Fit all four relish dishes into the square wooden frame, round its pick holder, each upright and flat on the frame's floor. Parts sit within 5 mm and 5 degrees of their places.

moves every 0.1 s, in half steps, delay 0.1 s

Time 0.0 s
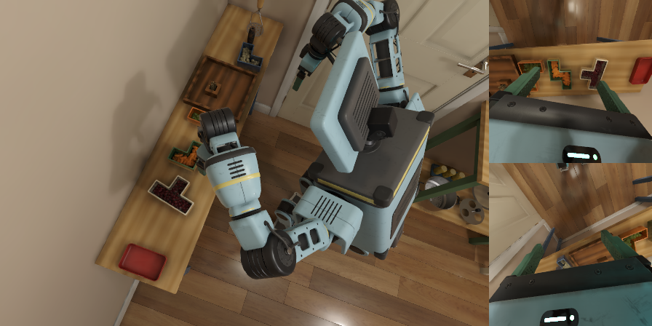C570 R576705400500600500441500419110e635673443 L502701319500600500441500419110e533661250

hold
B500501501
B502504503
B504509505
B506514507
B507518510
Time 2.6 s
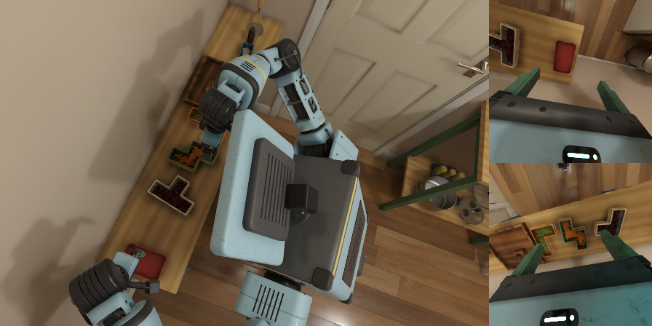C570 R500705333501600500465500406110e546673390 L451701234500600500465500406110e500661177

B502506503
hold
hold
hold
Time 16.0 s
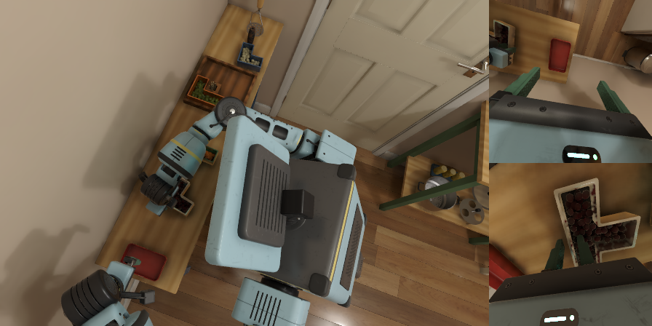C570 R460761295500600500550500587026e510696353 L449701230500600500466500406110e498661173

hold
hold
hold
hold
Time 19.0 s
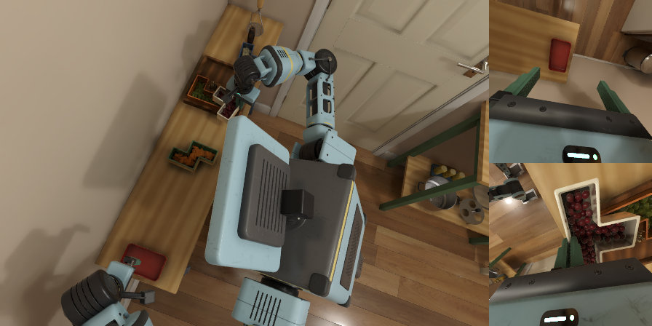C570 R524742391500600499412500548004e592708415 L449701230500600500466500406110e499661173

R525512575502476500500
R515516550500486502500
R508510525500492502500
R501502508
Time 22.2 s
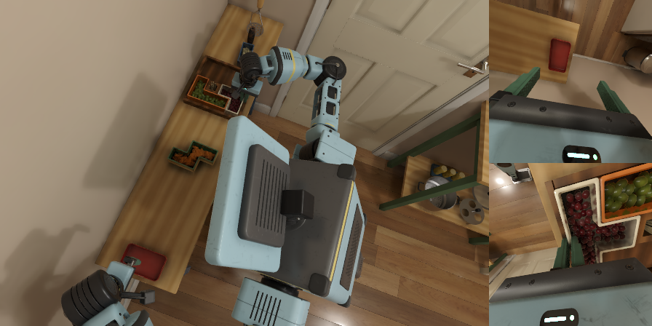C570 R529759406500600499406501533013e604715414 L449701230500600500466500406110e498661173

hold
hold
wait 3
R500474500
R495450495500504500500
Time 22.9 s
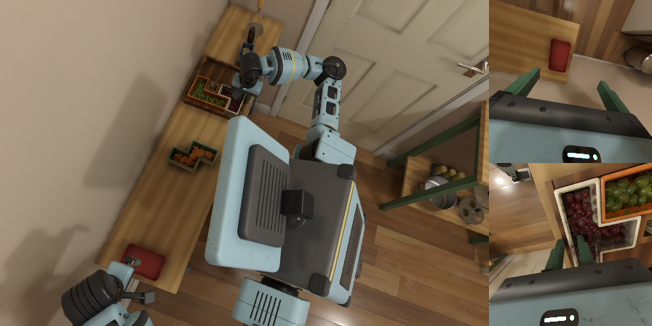C570 R529759406501600500406501533026e605715414 L449701230500600500466500406110e498661173

R471448468500520500500
R447462439500540500500e432472507
R435478424500558500500e420466505
R435490422500568500500e417470501
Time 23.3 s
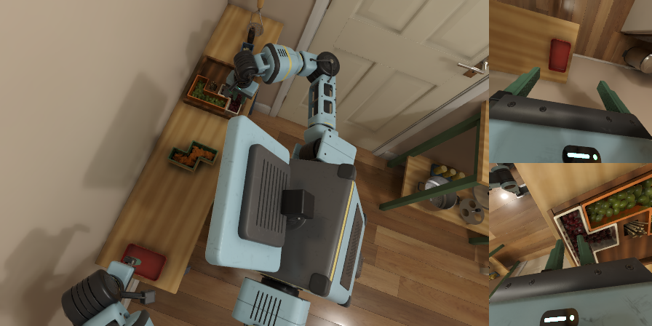C570 R521748397500600500415500552026e596711415 L449701230500600500466499406110e499661173

R437496426498572500500e419476497
R440500430498574500500e418476491
R440502430498576500500e419476487
R440502430500576500500e417476481
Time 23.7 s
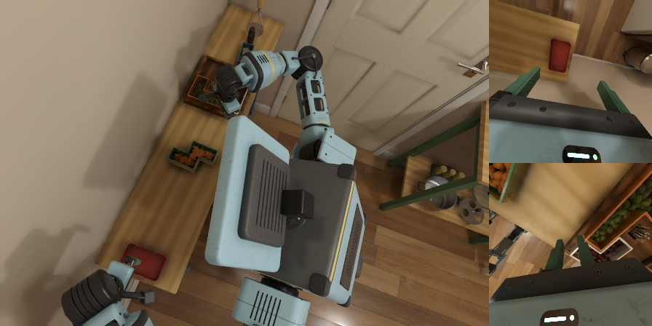C570 R508748381500600500455500589026e578705414 L449701230500600500466499406110e498661173

R440502430500574500500e418478477
R440502428498572500500e417480471
R440500428498566500500e421478467
R442500431500558502500
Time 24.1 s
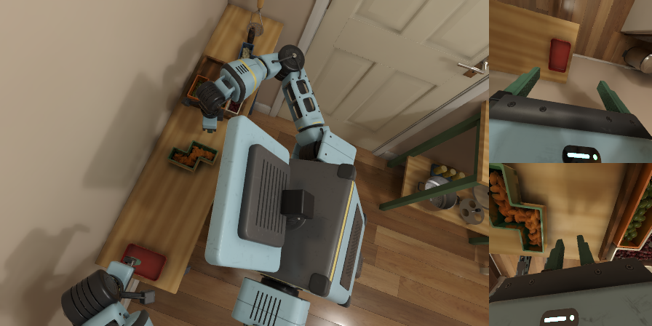C570 R494748365501600500508500600026e560700409 L449701230500600500466499406110e498661173

R454500444500544502500
R466502460500528500500
R481500480500514500500
hold
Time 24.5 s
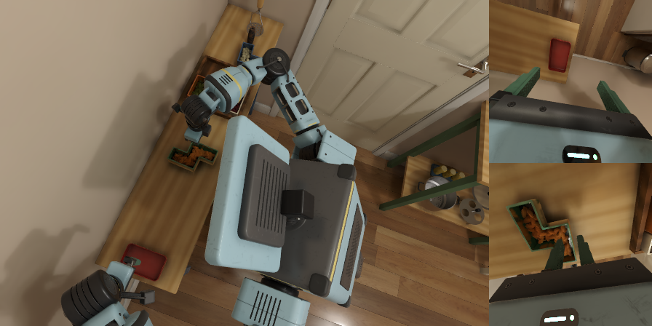C570 R485748354501600500536500593026e546697401 L449701230500600500466499406110e498661173

hold
hold
R504518501
R506536503
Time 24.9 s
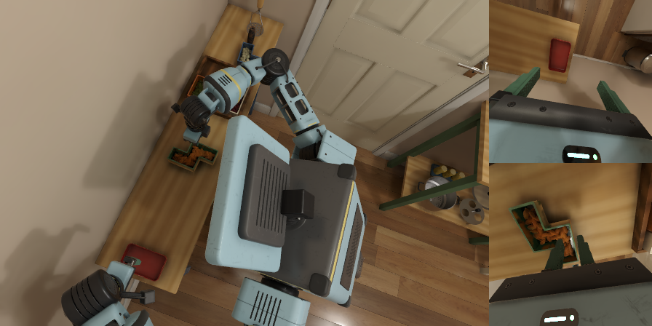C570 R485749354500600500537500593026e545697401 L449701230500600500466500406110e499661173

R506546503
R504546501500500498500
R502538500
R500528500
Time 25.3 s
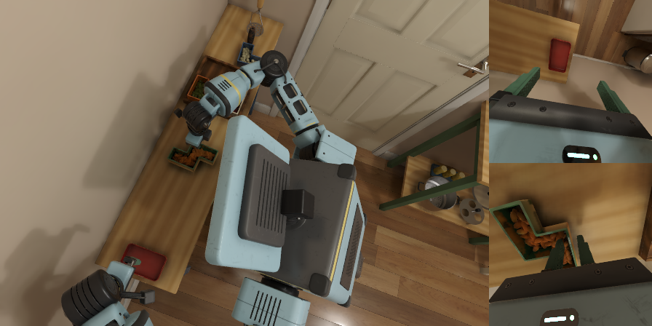C570 R486758354501600500537499593026e546701402 L449701230500600500466500406110e498661173

R500514500
hold
hold
R500500500500500500474
hold
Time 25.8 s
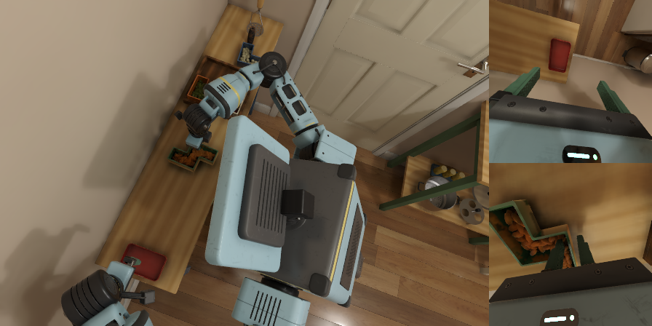C570 R486761354501600500537499593026e545703402 L449701230500600500466500406110e498661173

hold
hold
hold
hold
R500474502e504480497
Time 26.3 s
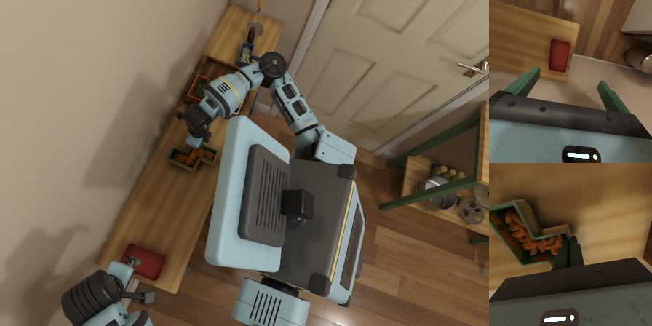C570 R486761354501600500537499593004e545703402 L449701230500600500466500406110e498661173

R501444504
R503412510500498502500
R511398525
R519404550
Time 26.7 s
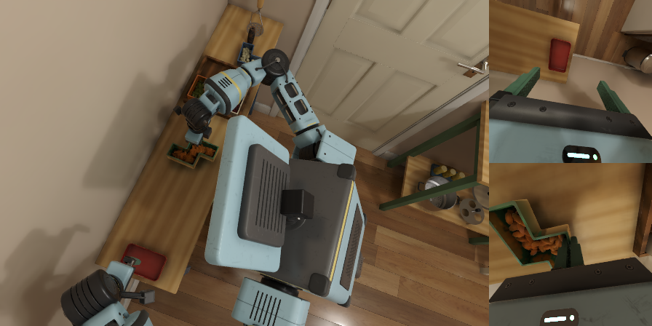C570 R486750355501600501536499593004e547697402 L449701230500600500466500406110e498661173

R528422571
R534448586
R537468596e571504529
R540484601500498502500e575512528
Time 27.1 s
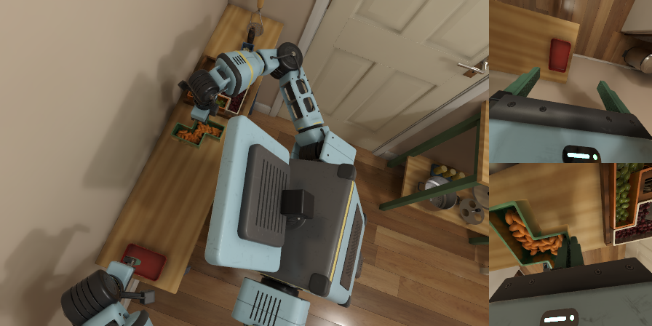C570 R492734370501600501536499593004e557694406 L449701230500600500466500406110e499661173

R543492603e570520525
R543498605e566524521
R541498603498500500500e559522516
R541498603498498500500e550518511
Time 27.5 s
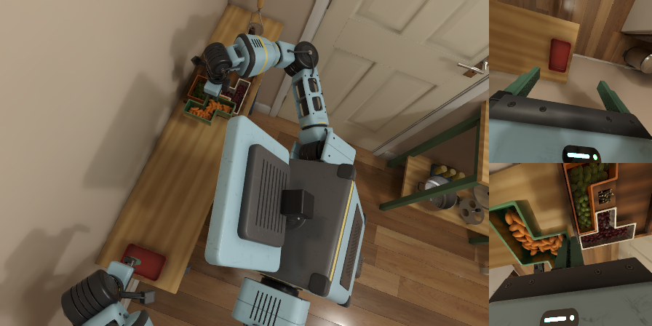C570 R501732392500600501535499594004e572698412 L449701230500600500466500406110e499661173

R541498603e550520509
R541498603e541516506
R541500603e535512503
R541506603500498502500
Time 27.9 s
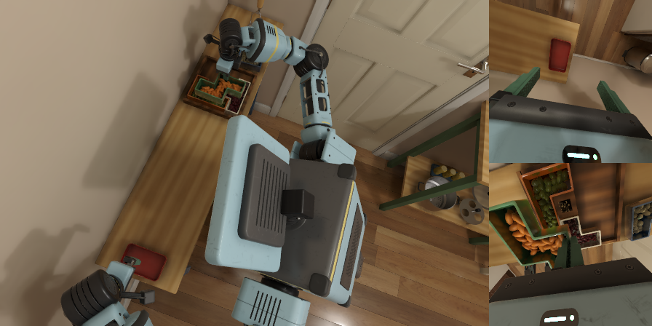C570 R510732415500600500534500594004e583702414 L449701230500600500466500406110e499661173

R540514599
R535530590
R529546577
R519552550
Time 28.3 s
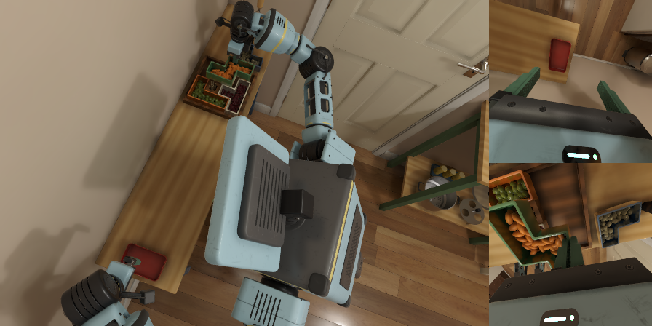C570 R519736437500600500533500594004e588705415 L449701230500600500466500406110e499662173

R507546523
R501526506
hold
hold
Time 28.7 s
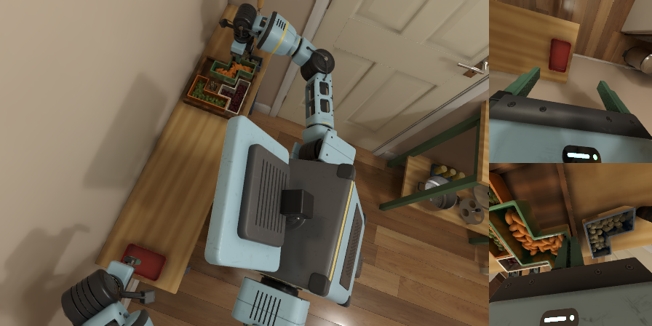C570 R522746444500600500533500594004e591709415 L449701230500600500466500406110e499662173

hold
hold
R498504498496498501500
R497512496496498499500
R499516496
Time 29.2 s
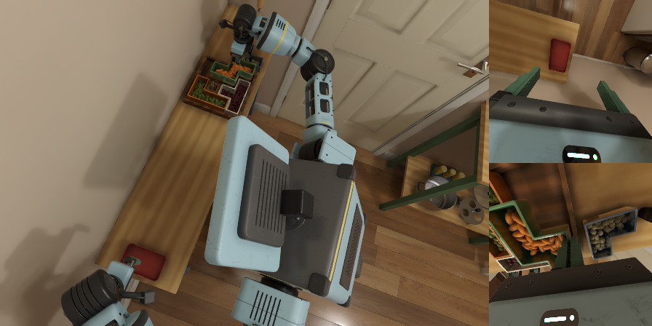C570 R521747444500600499532501595004e591709415 L449701230500600500466500406110e499662173

R502518498
R502520500
R500520500
R500522498498500500500
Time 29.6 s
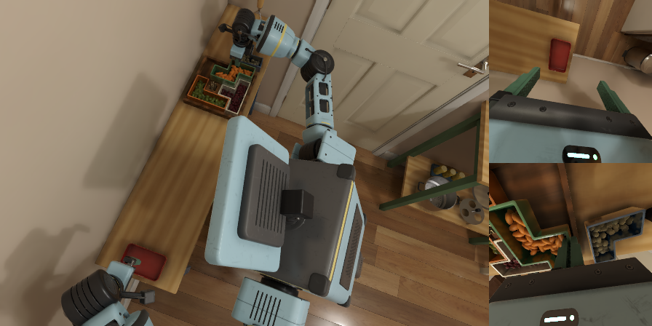C570 R521751444500600499532501595004e591710415 L449701230500600500466499406110e498662173

R500522498
R500522500
R500520500
R500516498
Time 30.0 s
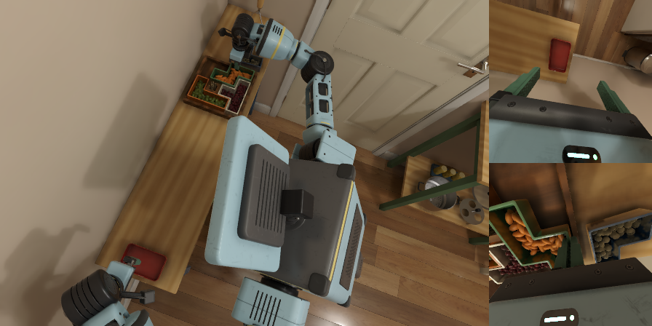C570 R521757444501600499532501595004e591711415 L449701230500600500466500406110e498662173

R500510498
hold
hold
R500502500500500500522
hold
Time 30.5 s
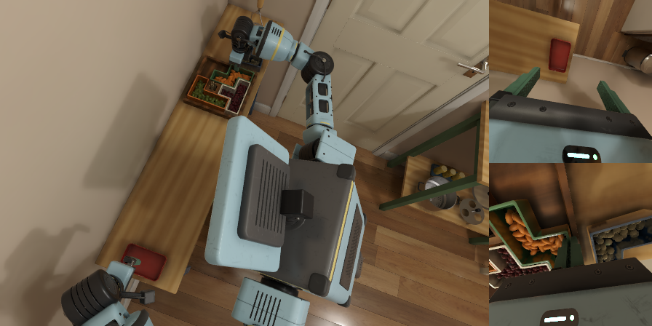C570 R521759444501600499533501595004e592712415 L449701230500600500466500406110e499662173

hold
hold
hold
hold
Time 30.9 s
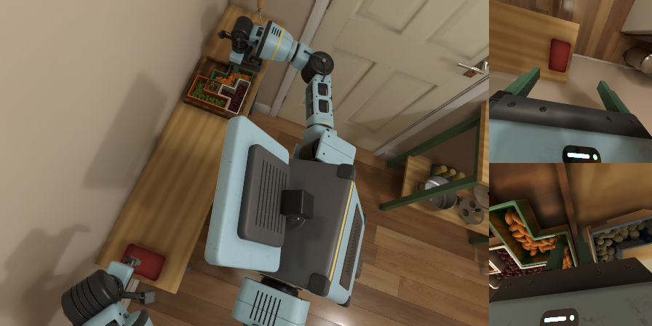C570 R521759444501600499532501595026e592712415 L449701230500600500466500406110e499662173

R500476500e500488498
R500452502500504500500e496482499
R502450516500526500500e488484500
R504466530500550500500e484488500
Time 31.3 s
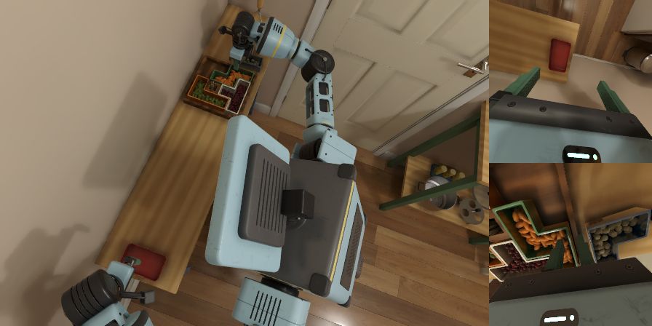C570 R521753445500600499536501593026e591710415 L449701230500600500466499406110e499661173

R503480536500566500500
R505490534500574500500
R504494532500576500500
R504496532500578500500
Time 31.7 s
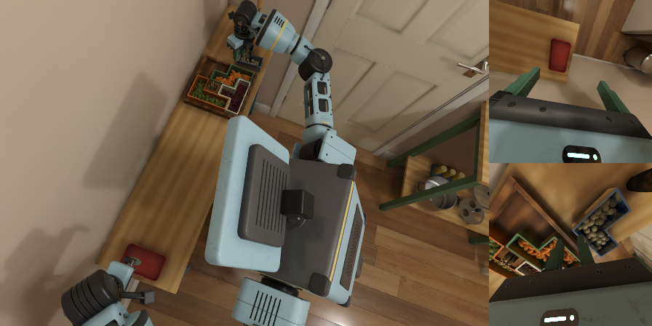C570 R522749452500600499577501564026e588708415 L449701230500600500466500406110e498661173

R504498532500578500500
R502500532502576500500
R502500530502572500500
R504500530500564500500
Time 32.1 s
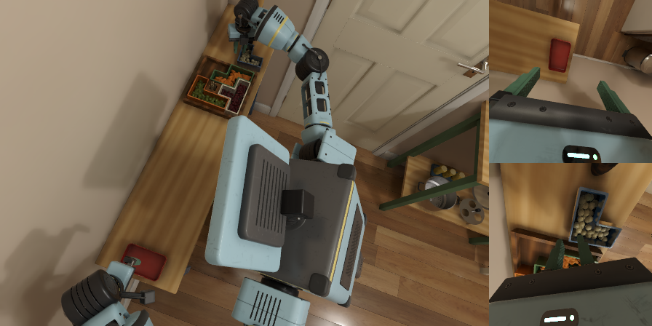C570 R523748459500600500599500511026e585708415 L449701230500600500466500406110e499661173

R504500526500550500500e486492498
R503500520502534500500e488490500
R502500512502518500500
hold
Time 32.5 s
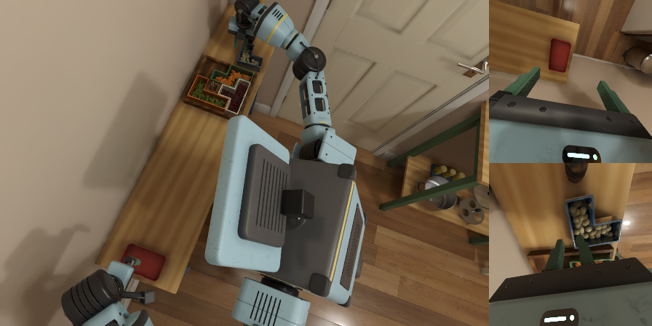C570 R524748464500600500597500477026e582706415 L449701230500600500466499406110e499661173

hold
hold
R502518500
R504536497498500500500
R504546497
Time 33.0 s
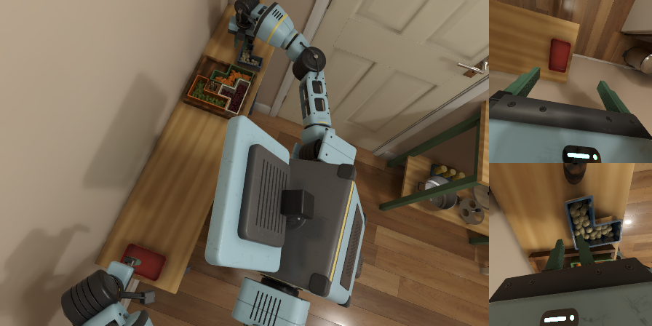C570 R524750464500600501597500476026e582707415 L449701230500600500466500406110e499661173

R504546499498500500500
R502538500
R500528500
R500516500
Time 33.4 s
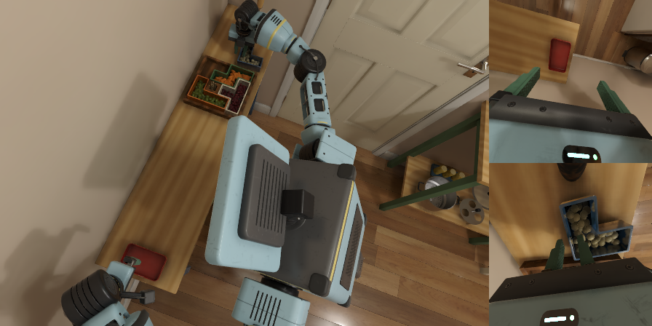C570 R525759464500600499597500476026e584710415 L449701230500600500466500406110e498661173

hold
hold
hold
R500500500500500500474
hold
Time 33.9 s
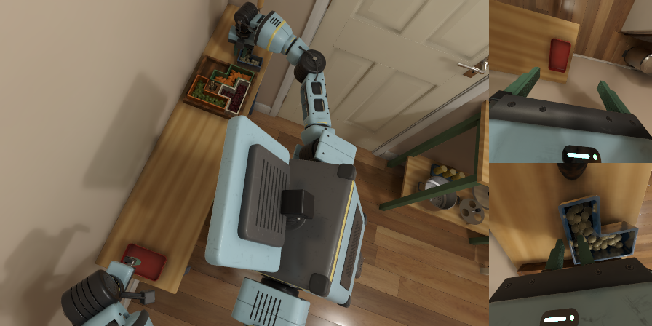C570 R525761464500600499597500476026e584711415 L449701230500600500466500406110e499661173

hold
hold
hold
hold
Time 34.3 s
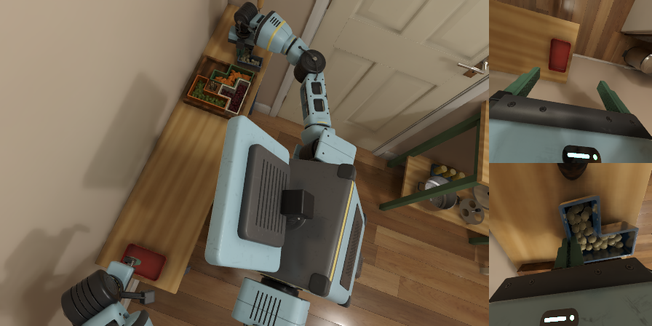C570 R525761464500600499597500476004e584711415 L449701230500600500466500406110e499661173

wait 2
R500476500
R500450500500502500500
R494432497500518500500
R487426494500536498500
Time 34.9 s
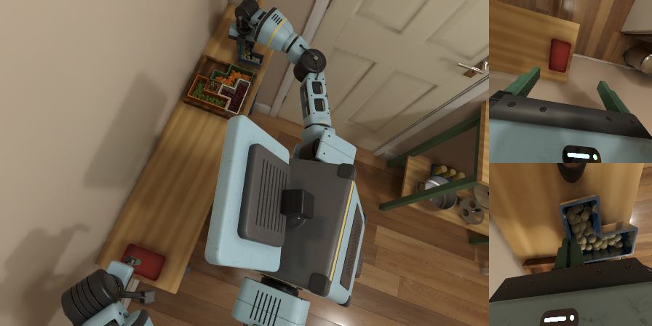C570 R525754464500600499596500473004e584709415 L449701231500600500466499406110e498661173

R481434491500548498500
R478450489500558498500
R472464488500562498500e473478492
R468472484500562500500e473478494
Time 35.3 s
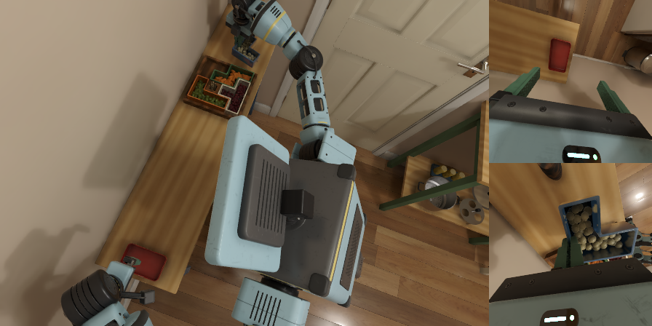C570 R520742462500600499579499439004e578705414 L449701230500600500466499406110e498661173

R465482483500562500500
R463490481498560498500
R461496481498560498500
R461498481500562498500
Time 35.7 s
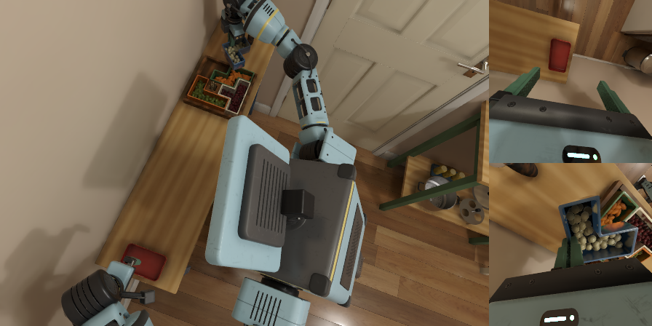C570 R512739458500600499543499410004e572701413 L449701230500600500466499406110e498661173

R461502481500562500500
R459506481500562500500
R463516483500560500500
R465524483500554500500
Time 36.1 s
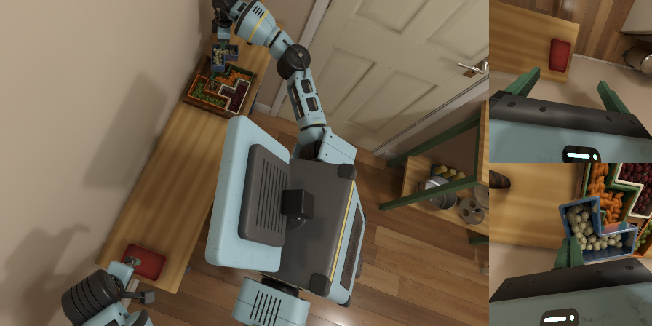C570 R503740454500600500497500400004e566701411 L449701230500600500466499406110e498661173

R478528487498542500500
R489524493498530500500
R498514498498516500500
hold
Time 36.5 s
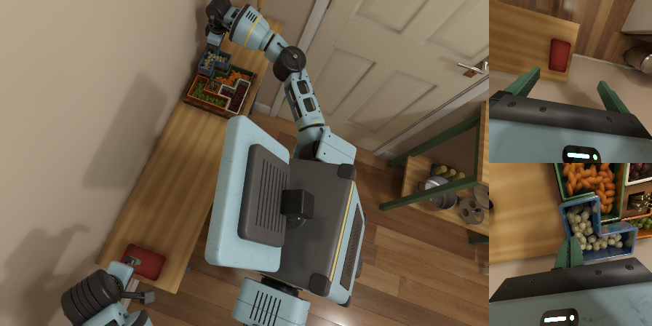C570 R499746452500600500468500405004e563703410 L449701230500600500466499406110e498661173

hold
R500498498500500500500
hold
R500500500
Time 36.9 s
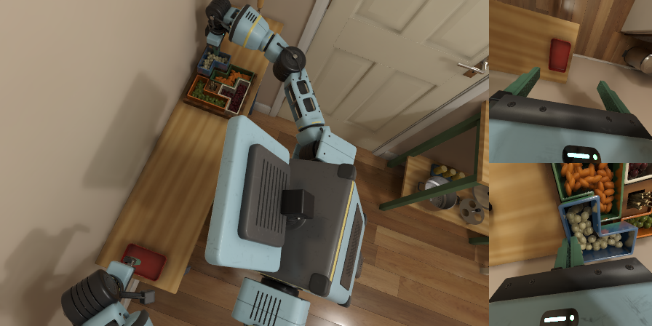C570 R499746452501600500467500405004e562703410 L449701230500600500466500406110e499661173

R500504502500500502500
R500512500e508494501
R500516500e506490499
R500516498e504492499
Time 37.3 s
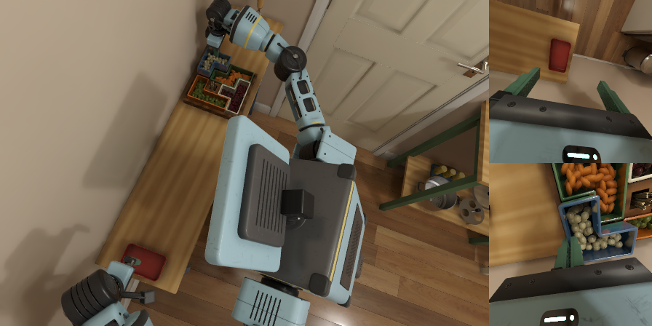C570 R499748452500600500467500406004e563703411 L449701230500600500466500406110e498661173

R500520498e506494499
R500522500e500494500
R500522500e502492498
R500522498e504498499
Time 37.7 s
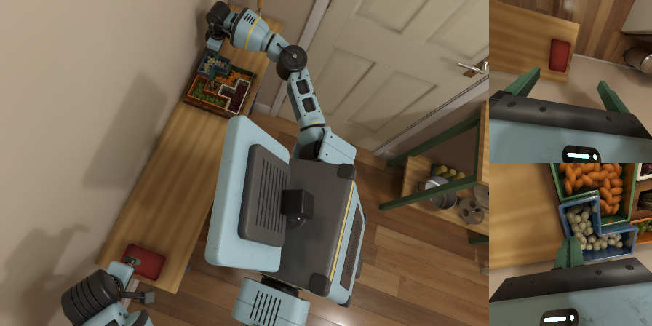C570 R499753452500600500467500405004e564702411 L449701230500600500466500406110e499661173

R500522498e500504502
R500518500e500502500
R500514500
R500508500
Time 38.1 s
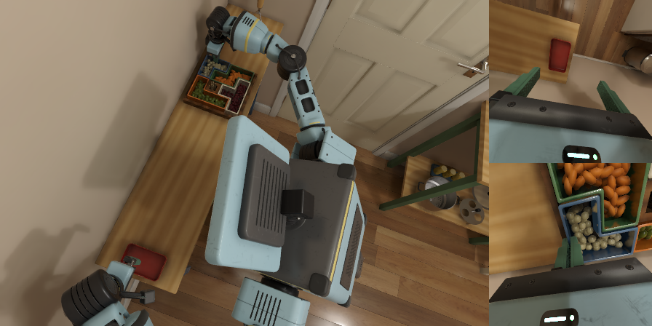C570 R499758452500600500467500405004e564702411 L449701230500600500466499406110e499661173

hold
hold
R500502500500500500522
hold
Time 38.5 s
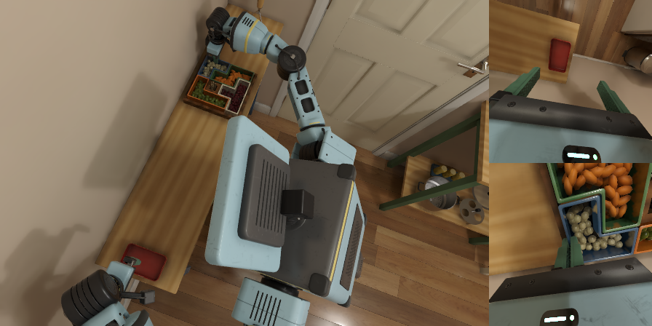C570 R499759452500600500467500405004e564702411 L449701230500600500466500406110e499661173

hold
hold
hold
hold
R502476500
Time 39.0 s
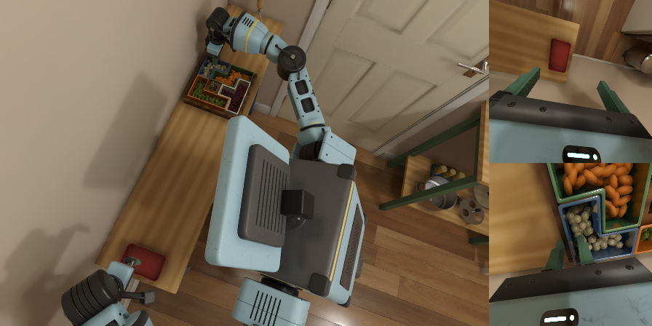C570 R499759452500600500467500405026e564702411 L449701230500600500466500406110e498661173

R502448500
R502418498
R502398498
R508386497
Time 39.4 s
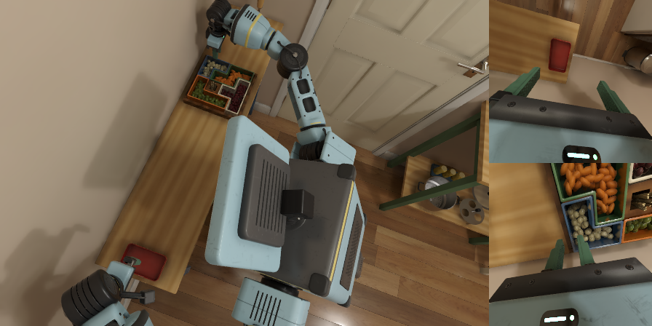C570 R499746452500600500467500405026e564699410 L449701230500600500466499406110e498661173

R515392494
R523432493e511468494
R527474492e533480502
R529496492e542494508
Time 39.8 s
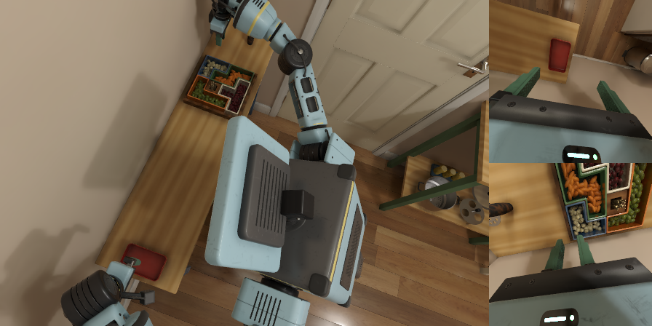C570 R503727450500600500467500405026e564690407 L449701230500600500466500406110e498661173

R527496488e541482502
R525502491e536472497
R519520493e530476496
R510534499e516492500
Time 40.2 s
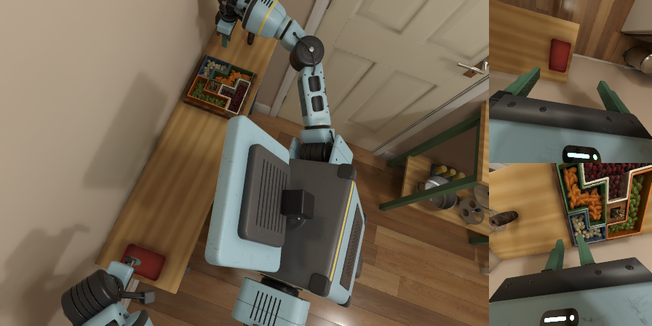C570 R509727448500600500467500405026e572686408 L449701230500600500466500406110e498661173

R504524501
hold
hold
hold
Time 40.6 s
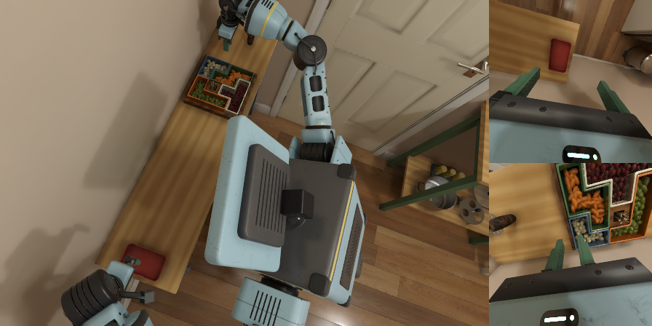C570 R510732449500600500467500405026e575685408 L449701230500600500466500406110e498661173

hold
hold
hold
hold
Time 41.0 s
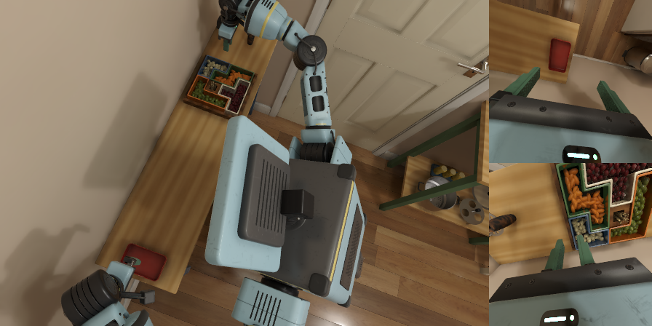C570 R510731449500600500467500405026e575685408 L449701230500600500466500406110e498661173

hold
hold
hold
hold
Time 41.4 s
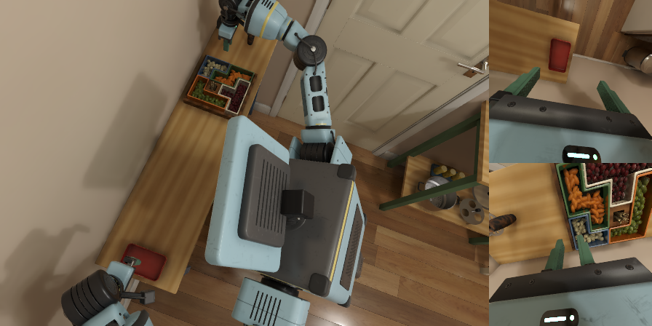C570 R510731448500600500467500405026e575685408 L449701230500600500466500406110e499661173

done
